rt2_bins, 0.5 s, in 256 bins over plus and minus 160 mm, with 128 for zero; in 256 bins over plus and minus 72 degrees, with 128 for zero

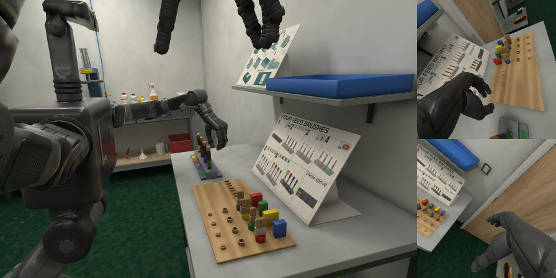R 324 -423 497, 1 0 -100, 100 -1 1, 96, tips 15 -12 123, 21 106 124, 4 106 125, -13 107 122, -28 104 102. L 461 180 167, -1 -1 -100, -59 81 0, 21, tips 15 -29 124, 23 -65 125, 6 -64 125, -10 -40 66, -21 -39 60. Base. Camera 255 -701 462, 19 94 -28, 97 -22 -7

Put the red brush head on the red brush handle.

0 128 127 128 128 128 128 0 128 128 128 128 128 128 128 128 128 128 128 128 128 128 128 133 36 114 128 128 110 201 128 128 128 128 128 128 128 128 128 128 128 128 128 128 128 128 128 128
